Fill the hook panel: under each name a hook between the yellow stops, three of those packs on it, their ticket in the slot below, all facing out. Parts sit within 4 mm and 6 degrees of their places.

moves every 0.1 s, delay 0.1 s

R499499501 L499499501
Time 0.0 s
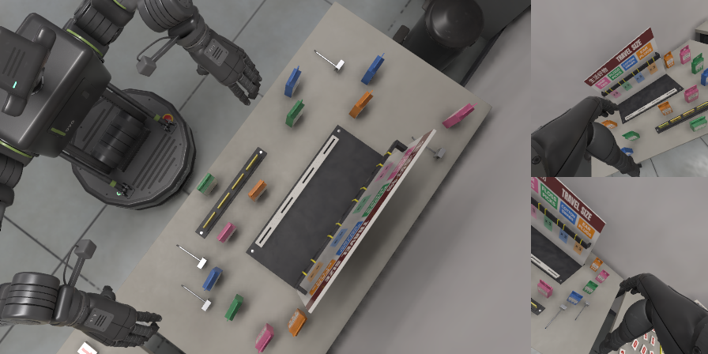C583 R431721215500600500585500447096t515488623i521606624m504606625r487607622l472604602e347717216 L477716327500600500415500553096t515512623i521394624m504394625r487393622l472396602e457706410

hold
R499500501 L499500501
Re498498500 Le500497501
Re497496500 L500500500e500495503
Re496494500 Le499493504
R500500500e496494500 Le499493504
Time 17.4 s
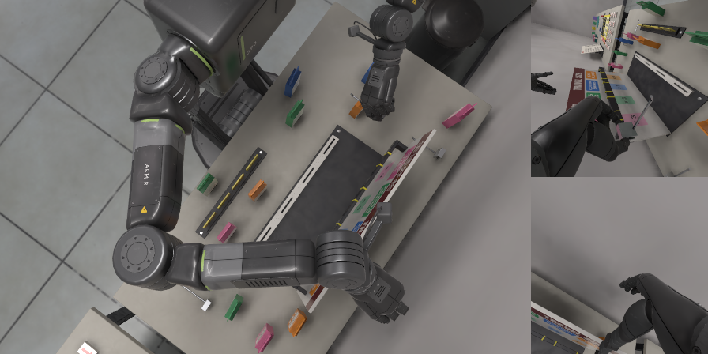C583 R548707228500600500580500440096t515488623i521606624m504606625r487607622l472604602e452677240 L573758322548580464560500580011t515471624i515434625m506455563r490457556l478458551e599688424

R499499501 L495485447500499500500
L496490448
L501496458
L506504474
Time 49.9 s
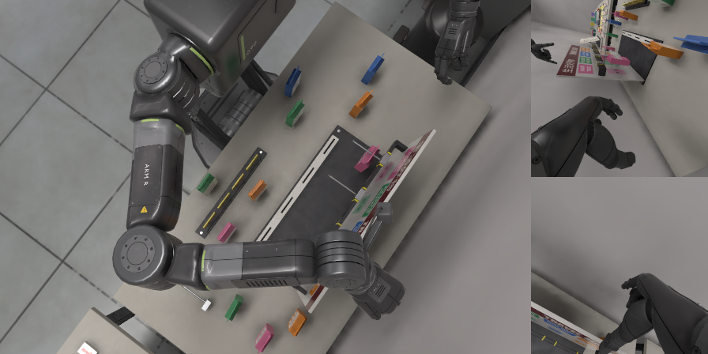C583 R548707228500600500580500440072t515488623i516605624m506544574r490540566l479539559e452677240 L626770359551577461560500580070t515496624i524411625m507411625r490460566l479461559e582709460

L511509511
L504503505
hold
hold
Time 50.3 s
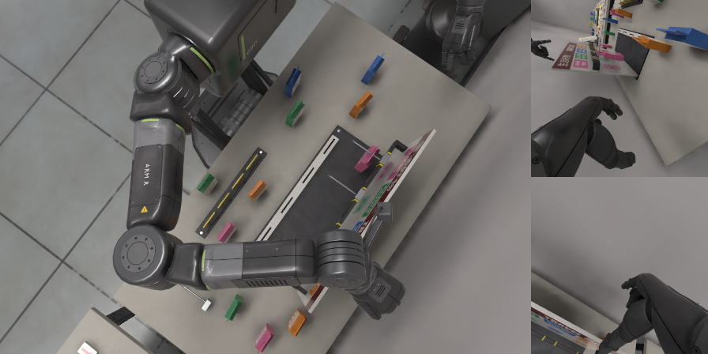C583 R548707228500600500580500440072t515488623i516605624m506544574r490540566l479539559e452677240 L630774364551577461560500580070t515496624i524411625m507411625r490460566l479461559e581711460

hold
hold
L498499499
hold
L498498499
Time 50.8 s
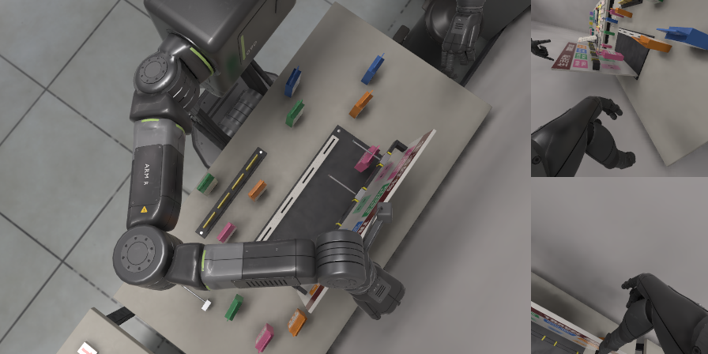C583 R548707228500600500580500440072t515488623i516605624m506544574r490540566l479539559e452677240 L630774363551577461560500580070t515496624i524411625m507411625r490460566l479461559e581711460

hold
hold
hold
B499497500
B494488500
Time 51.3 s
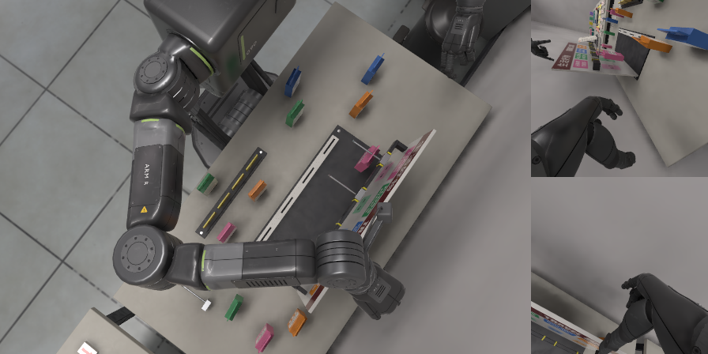C583 R548707228500600500580500440072t515488623i516605624m506544574r490540566l479539559e452677240 L630774363551577461560500580070t515496624i524411625m507411625r490460566l479461559e581711460

B488474500
B482461500
B478452500
B475446500
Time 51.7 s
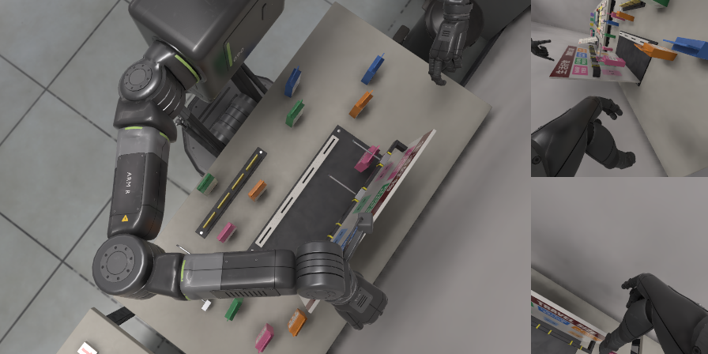C583 R537707222499600500580501440072t515488623i516605624m506544574r490540566l479539559e442677235 L619774357551577461560500580070t515496624i524411625m507411625r490460566l479461559e572711456

B475444500
B475446500
B478452500
B482461500
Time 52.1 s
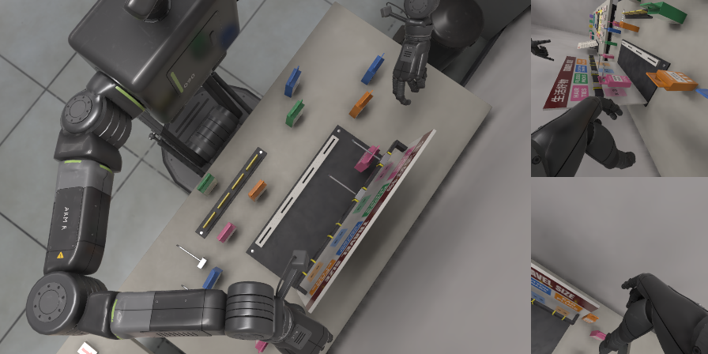C583 R513707209500600501580500440072t515488623i516605624m506544574r490540566l479539559e420677223 L595773344552577462560500580070t515496624i524411625m507411625r490460566l479461559e549711443

B488472500
B494486500
hold
hold
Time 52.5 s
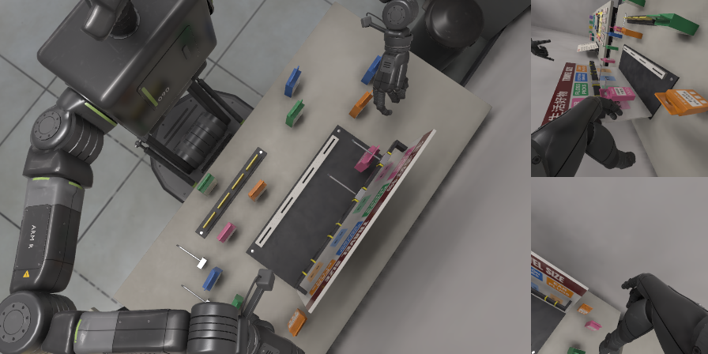C583 R503707203500600501580500440072t515488623i516605624m506544574r490540566l479539559e408677216 L585773338552576462560499580070t515496624i524411625m507411625r490460566l479461559e537711436

hold
hold
L496497498
hold
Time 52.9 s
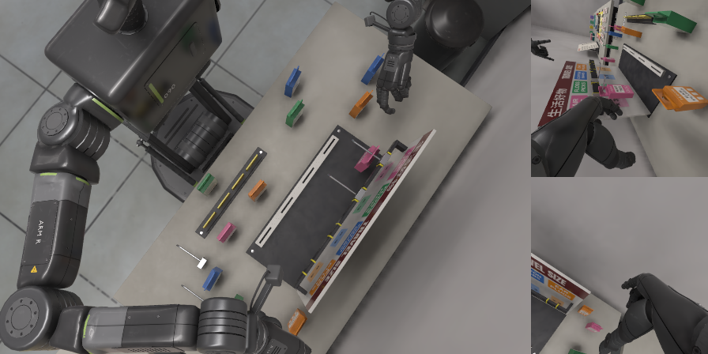C583 R506707204499600500580500440072t515488623i516605624m506544574r490540566l479539559e408677216 L587774339551577461560500580070t515496624i524411625m507411625r490460566l479461559e538711436

hold
hold
hold
hold
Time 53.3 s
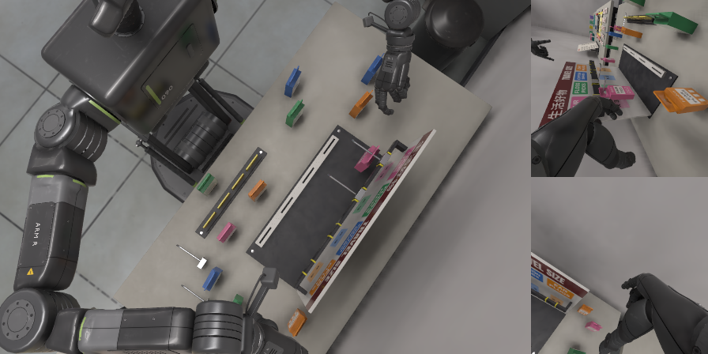C583 R504707204500600500580500440072t515488623i516605624m506544574r490540566l479539559e408677216 L586774339551577461560500580070t515496624i524411625m507411625r490460566l479461559e537711436

R500500502501500499500
R501502506504500498500
R503505512509500496500
R506507519513500494500
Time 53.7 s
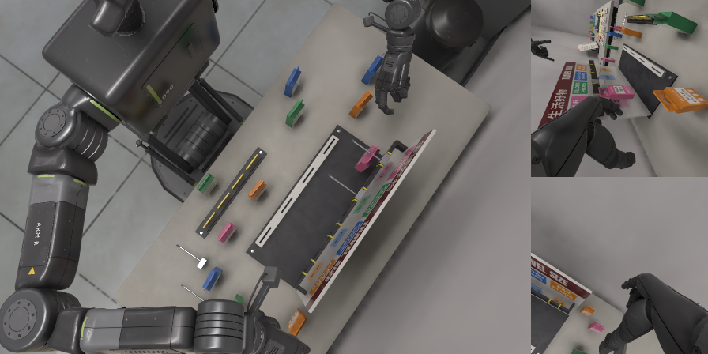C583 R506707206502600504580501440072t515488623i516605624m506544574r490540566l479539559e408678216 L586774339551577461560500580070t515496624i524411625m507411625r490460566l479461559e537711436

R509508526518501492500
R511508532523501490500
R511506537527502489500
R510502540532504489500
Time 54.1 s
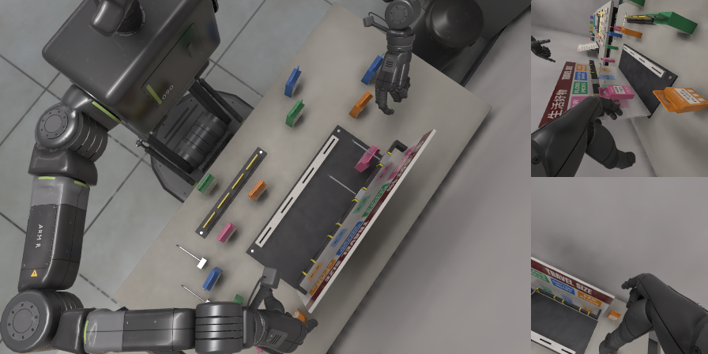C583 R510711218513594531580508441072t515488623i516605624m506544574r490540566l479539559e407682215 L586774339551577461560500580070t515496624i524411625m507411625r490460566l479461559e537711436

R510497542537506488500e494524497
R508490542542507489500e491525498
R506483539547509489500e490526499 Le500501500
R504477533551510491500e488525500
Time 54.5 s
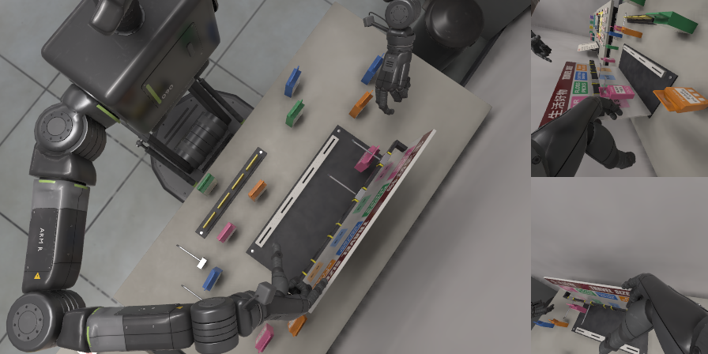C583 R515708236531562572578527443072t515488623i516605624m506544574r490540566l479539559e405690214 L586774339551577461560500580070t515496624i524411625m507411625r490460566l479461559e537711436

R501469525554512493500e486524501
R498466513557513495500e485524502
R496464501560514497500e482526504
R493465487563515500500e480524505
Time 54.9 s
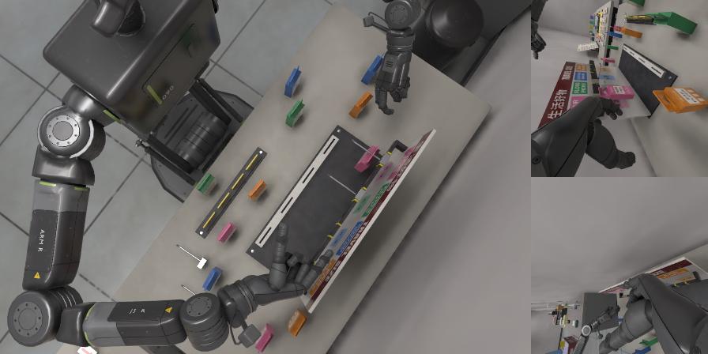C583 R517693246549494587573558463072t515488623i516605624m506544574r490540566l479539559e399700214 L586774339551577461560500580070t515496624i524411625m507411625r490460566l479461559e537711436

R491470474565515502500
R490480463567514504500
R488488456566514505500
R486501451567513506500
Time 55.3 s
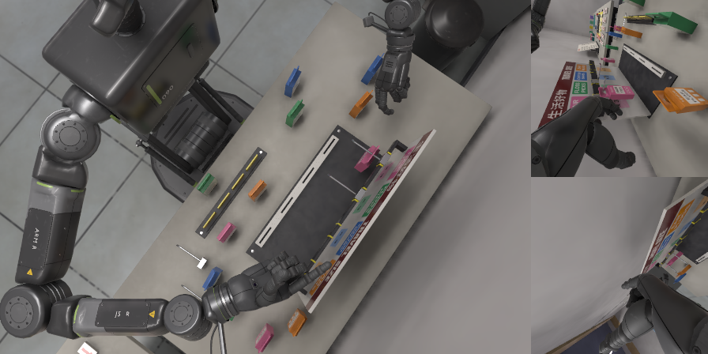C583 R514680232565434538567573513072t515488623i516605624m506544574r490540566l479539559e391708217 L586774339551577461560500580070t515496624i524411625m507411625r490460566l479461559e537711436

R484514451566513507500
R482526452565513508500
R481536458564513509500
R479544466562513510500
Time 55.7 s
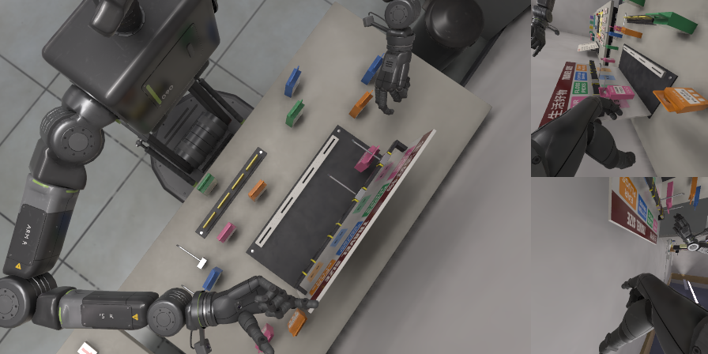C583 R508687209572442462567546558072t515488623i516605624m506544574r490540566l479539559e381713220 L586774339551577461560500580070t515496624i524411625m507411625r490460566l479461559e537711436

R478550475559513510500
R477553484556513510500
R476554494553513511500e483496507
R475553503550513512500e485494506
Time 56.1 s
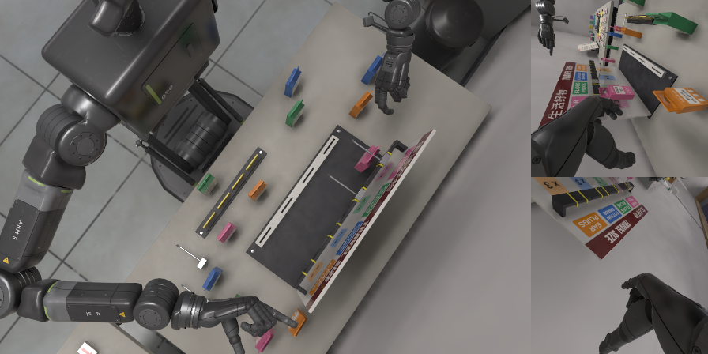C583 R499710198565503424576502565072t515488623i516605624m506544574r490540566l479539559e373713224 L586774339551577461560500580070t515496624i524411625m507411625r490460566l479461559e537711436

R475551511546512512500e488492505
R475546517541512512500e489494505
R475540521537511512500e492492504
R477534522533510512500e493493503
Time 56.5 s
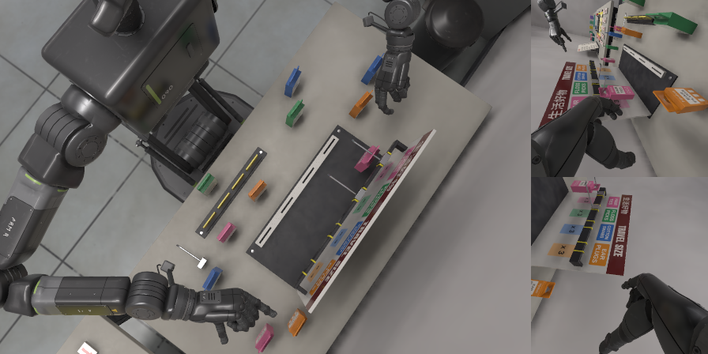C583 R488733204547559434587480545072t515488623i516605624m506544574r490540566l479539559e367711226 L586774339552576461560500580070t515496624i524411625m507411625r490460566l479461559e537711436

R479528522528509512500e494495502
R481523522523508511500e495496502
R483518520519507509500e497496502
R487513516515506507500e497496501
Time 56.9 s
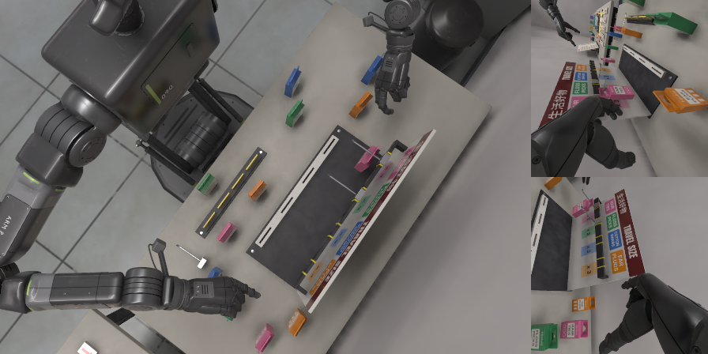C583 R479745214529586458595481526072t515488623i516605624m506544574r490540566l479539559e365708227 L586774339552576461560500580070t515496624i524411625m507411625r490460566l479461559e537711436

R490509512511504506500e499496500
R494505508507502504500e498498500
R497502503
hold
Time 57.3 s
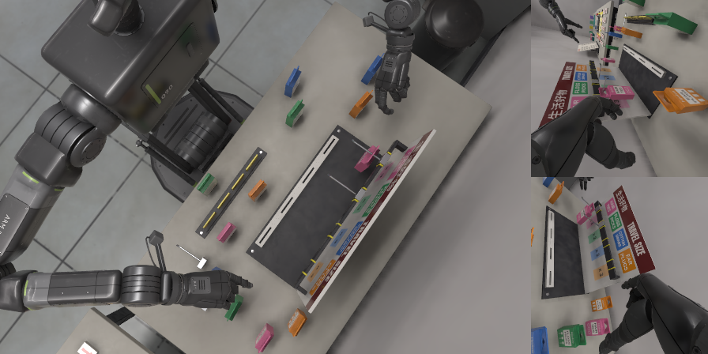C583 R475749219521593469597484518072t515488623i516605624m506544574r490540566l479539559e364707228 L586774339552576461560500580070t515496624i524411625m507411625r490460566l479461559e537711436

hold
R500499500
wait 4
R501500499
hold
hold
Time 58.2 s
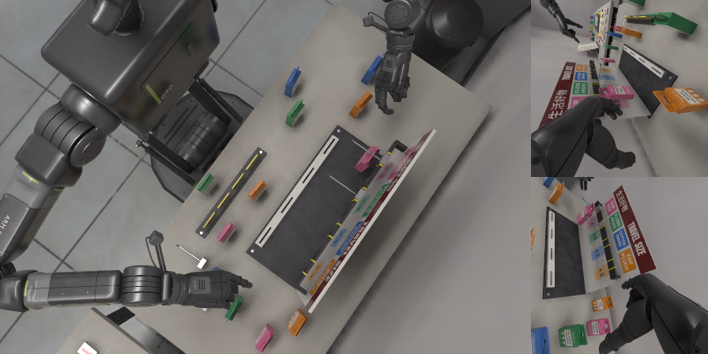C583 R475749219521593469597485518072t515488623i516605624m506544574r490540566l479539559e364707228 L586774339552577461560500580070t515496624i524411625m507411625r490460566l479461559e537711436

hold
R494508502498496500500t500504501i500497501e495468499
R488519505496492499500t500509501i500491501e499436498
R483530509494487499500t500511501i500489501
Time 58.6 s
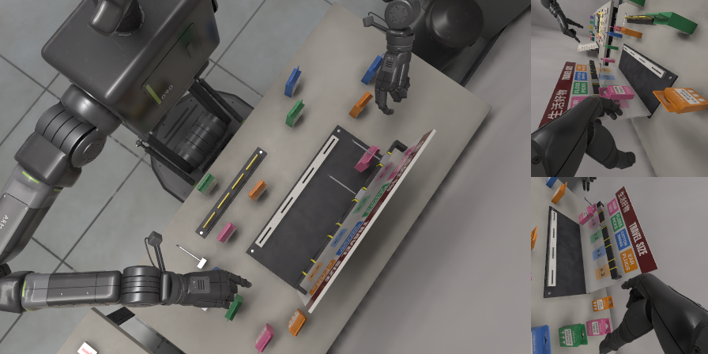C583 R474752219522592468596485522069t515490624i516604624m506544574r490540566l479539559e364704227 L586774339551577461560500580070t515496624i524411625m507411625r490460566l479461559e537711436

R480534511493485499500t500513500i500488500
R478538511492484498500t500512500i500488500
R477538511492484498500t500513500i500487500
R477538511493483499500t500513500i500487500
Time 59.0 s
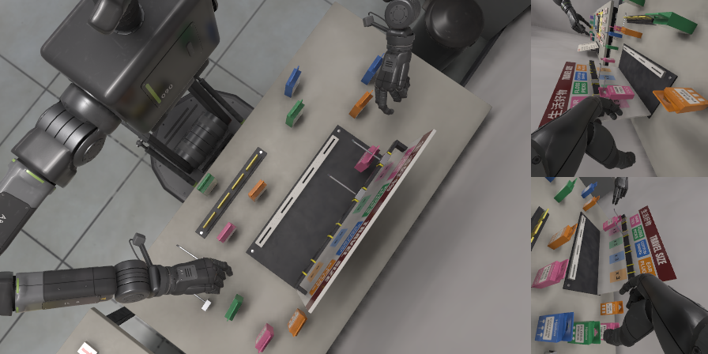C583 R466766223531588464589486543045t515506624i516587625m506544574r490540566l479539559e364686227 L586774339551577461560500580070t515496624i524411625m507411625r490460566l479461559e537711436

R477538511493483499500t500510500i500492500m500500499r500501499
R478537511492484499500t499500500i500499500m500499500
R478538511492484498500t500502500i500498500m500499500
R478538510492484498500t500506499i500492499
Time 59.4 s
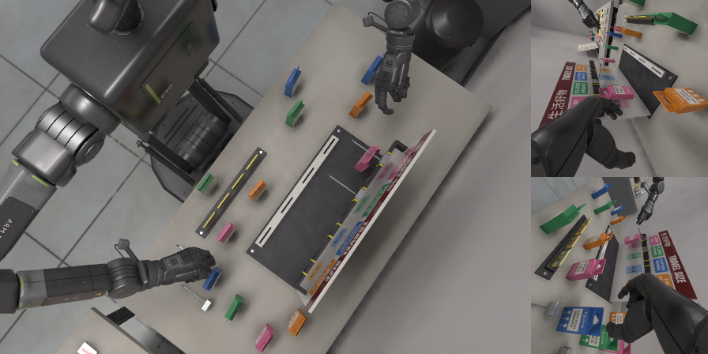C583 R457781227541583463577491564032t515514624i516578625m506543574r490541566l479539559e364689227 L586774339551577461560500580070t515496624i524411625m507411625r490460566l479461559e537711436

R477538510492484499500t501519497i501480497m500500497r500500497l500500498
R479535510493485499500t500501500i499500500m500501500r500500501l500500501
R480533509494486499500i499507501l500500501
R485525507495489499500r500500502
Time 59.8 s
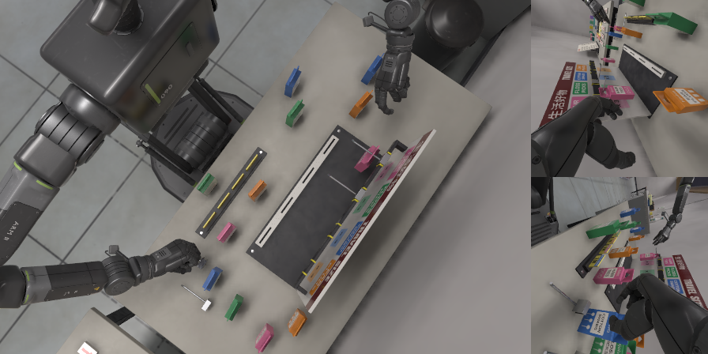C583 R449797232551578464560497580017t515524623i516569624m506543573r490540565l478539559e362698228 L586774339552576461560500580070t515496624i524411625m507411625r490460566l479461559e537711436

R491515504497493500500m500500501
R496507502
hold
hold
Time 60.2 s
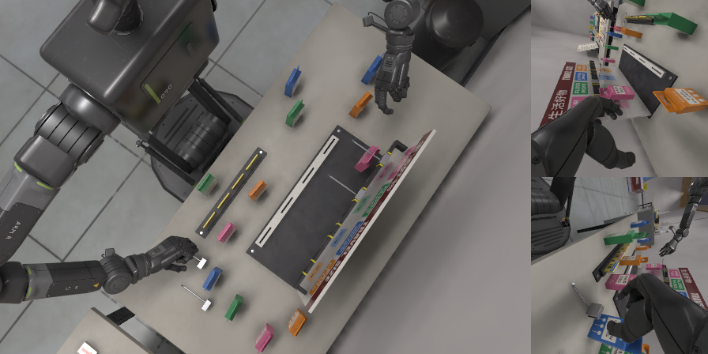C583 R445803233555577466553499585027t515518624i515576625m506544574r490540566l478539560e360704230 L586774339552576461560500580070t515496624i524411625m507411625r490460566l479461559e537711436

hold
R506509497499501500500
R511520495499502500500
R514526493500503500500
R514526492t500504500i500497500
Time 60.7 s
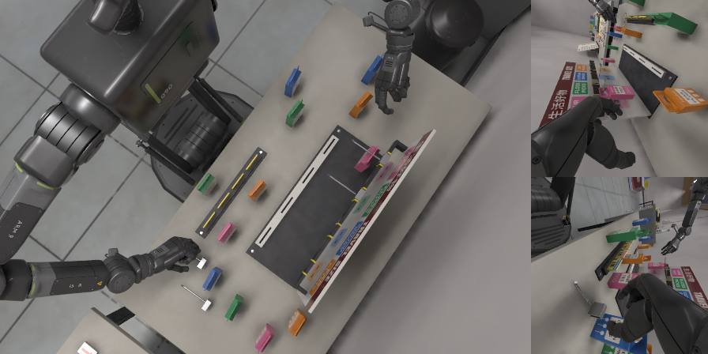C583 R447807232554576465554500584027t515518624i515576625m506544574r490540566l478539560e360709231 L586774339552576461560500580070t515496624i524411625m507411625r490460566l479461559e537711436

R511521494t500509500i500492500
R507514496t500512500i500488500
R503506498t500503500i500498500
Rt501508498i501493498m500500498r500500498l501500498
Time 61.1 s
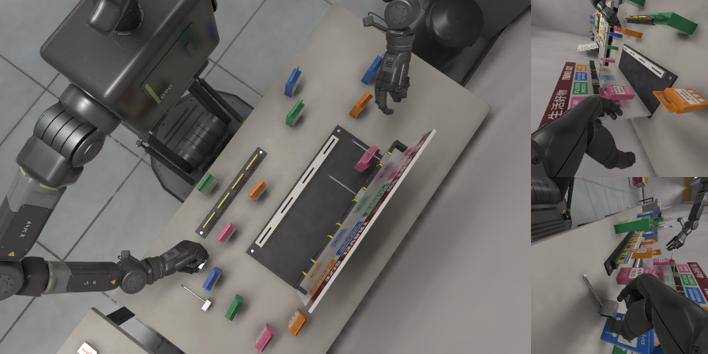C583 R452815230553577464556500583016t515525624i515570625m506544574r490540566l478539560e363720232 L586774339552577461560500580070t515496624i524411625m507411625r490460566l479461559e537711436

Rt501513497i502488497m500500497r500500497
Rt501515496i502485496m500500497l501500497
Rm500500497r500500497
Rt502514496i502486496m500500497r500500497l501500498
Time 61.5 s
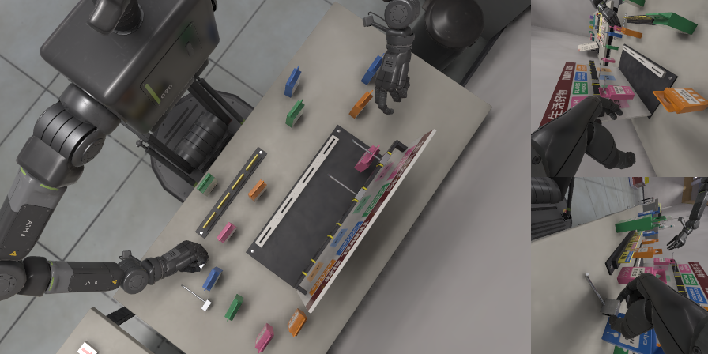C583 R452816230553577464556500583012t515528624i515567625m506544572r490540564l479539558e363721232 L586774339552576461560500580070t515496624i524411625m507411625r490460566l479461559e537711436

Rm500500497l501500498
R500493500t501514496m500500497r500500497l500500498
R500481501
R501467507m500500497r500501497l500500498
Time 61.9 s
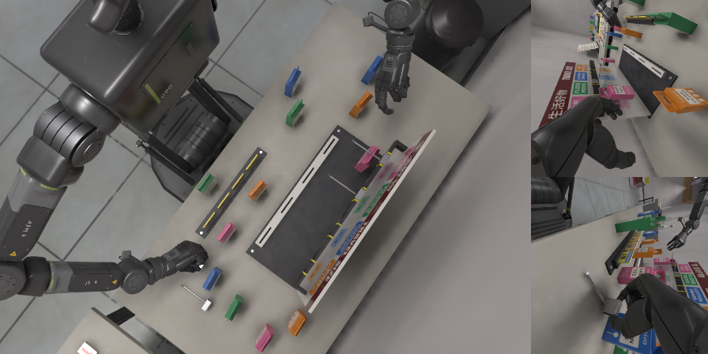C583 R452815230553577464556500583012t515528624i516567625m506544568r490540561l479540555e363720232 L586774339552576461560500580070t515496624i524411625m507411625r490460566l479461559e537711436

R502457516
R502456521m500500497r500501498l500501498
R502462519
R503467518501500500500m500501498r500501498
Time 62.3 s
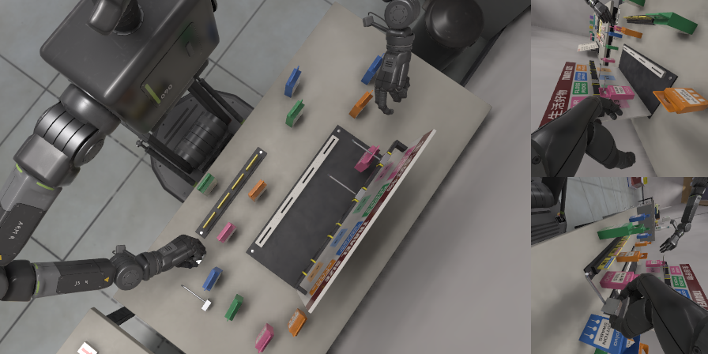C583 R452800235553577464556500583012t515528624i516567625m507544565r490541558l479540553e361706230 L586774339552576461560500580070t515496624i524411625m507411625r490460566l479461559e537711436

R504468518
R506461520r499501499l500501499
R511455522500501501500
R521454523
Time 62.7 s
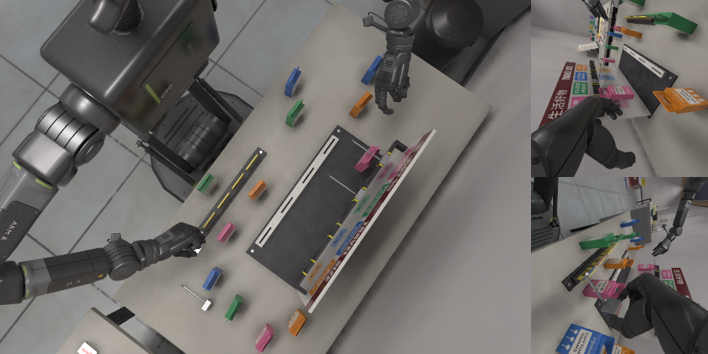C583 R454786242553577465556500583012t515528624i516567625m506545563r490542556l478541552e362693228 L586774339552577461560500580070t515496624i524411625m507411625r490460566l479461559e537711436

R531459520501501501500e504504498
R540468514
R546475509501501500500
R549482504501501500500
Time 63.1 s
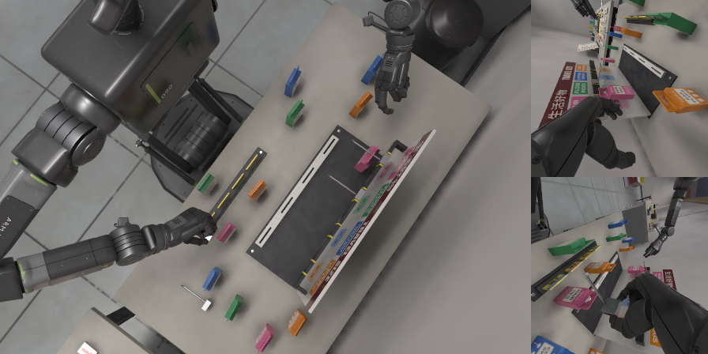C583 R466770250551578464557501582012t515528624i516567625m506545563r490542556l478541551e363695228 L586774339551577461560500580070t515496624i524411625m507411625r490460566l479461559e537711436

R552487500
R555490499501500501500
R557490500
R557489502501501501500
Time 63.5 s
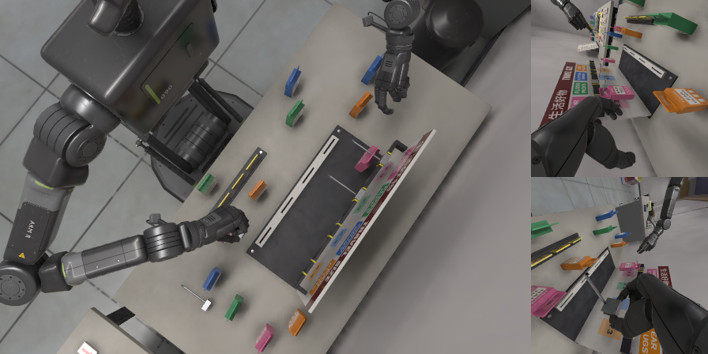C583 R486764251551579465558500582012t515528624i516567625m506545563r490542556l478541551e375731229 L586774339552576461560500580070t515496624i524411625m507411625r490460566l479461559e537711436

R555487502
R554485503
R553484504500501500500
R553484505
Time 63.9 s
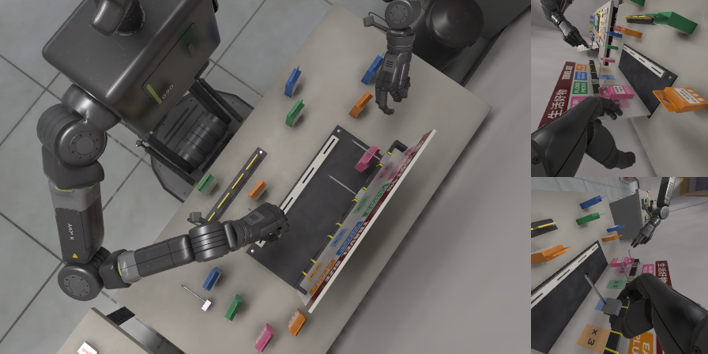C583 R510759252549580465558500581012t515528624i516567625m506545563r490542556l478541551e403743229 L586774339551577461560500580070t515496624i524411625m507411625r490460566l479461559e537711436

R553484504500501501500
R550487502
R545492500
R532500496
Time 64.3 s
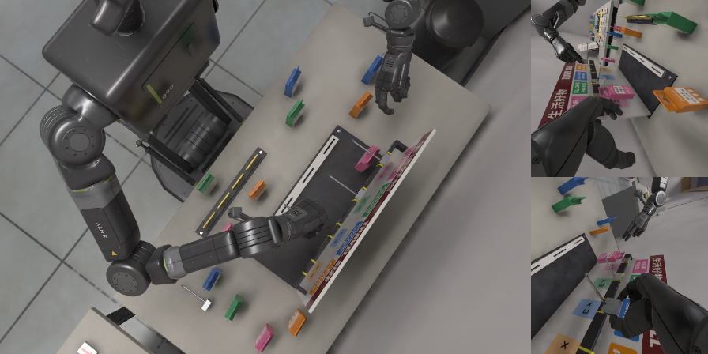C583 R531753254548581465559501581012t515528624i516567625m506545563r490542556l478541551e428743232 L586774339551577461560500580070t515496624i524411625m507411625r490460566l479461559e537711436

R517506493
R506506494501500499500
hold
hold
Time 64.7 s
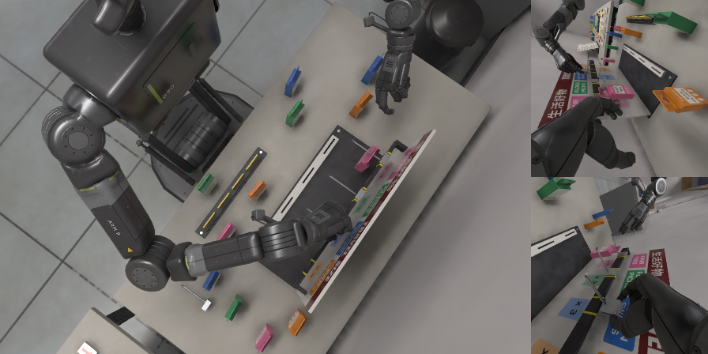C583 R541755252548581465559500581012t515528624i516567625m506545563r490542556l478541551e436742234 L586774339551577461560500580070t515496624i524411625m507411625r490460566l479461559e537711436

hold
hold
hold
hold
